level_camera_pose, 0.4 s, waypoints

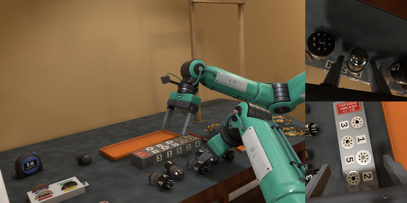R 52 258 843, -39 88 -27, -56 0 83, 94. L 136 315 738, -40 66 64, -77 14 -62, 42. Camera 1119, -2 18 98, 100 9 0
R513565461461588473444500583094 L534579434460566564423514438042

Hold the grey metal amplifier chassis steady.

hold
